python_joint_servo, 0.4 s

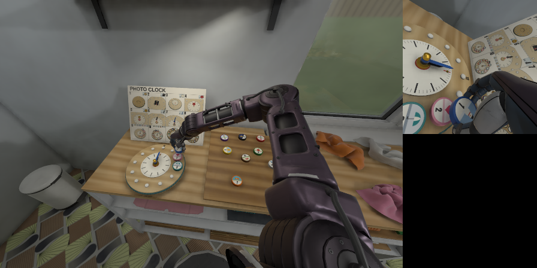R joints 103 48 -125 103 62 -37 52, 544 -163 80, -1 -1 -100, 93 36 -2, 39, tips 13 11 104, 21 63 105, 5 63 105, -8 35 47, -18 35 43. Torso joints 607. Base. Camera 124 -44 554, 64 -37 -67, -50 -87 0
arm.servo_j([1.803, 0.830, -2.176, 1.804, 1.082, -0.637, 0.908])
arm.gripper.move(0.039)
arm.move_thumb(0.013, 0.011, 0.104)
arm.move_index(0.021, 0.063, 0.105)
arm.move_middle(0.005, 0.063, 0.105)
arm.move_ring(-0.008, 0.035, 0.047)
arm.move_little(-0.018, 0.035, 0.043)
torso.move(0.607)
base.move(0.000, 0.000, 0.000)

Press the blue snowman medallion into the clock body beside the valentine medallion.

arm.servo_j([1.631, 0.768, -1.982, 1.469, 1.848, -0.585, -0.313])
arm.gripper.move(0.024)
arm.move_thumb(0.015, 0.033, 0.100)
arm.move_index(0.019, 0.051, 0.102)
arm.move_middle(0.005, 0.053, 0.102)
arm.move_ring(-0.008, 0.036, 0.047)
arm.move_little(-0.018, 0.034, 0.044)
base.move(0.000, 0.000, 0.001)
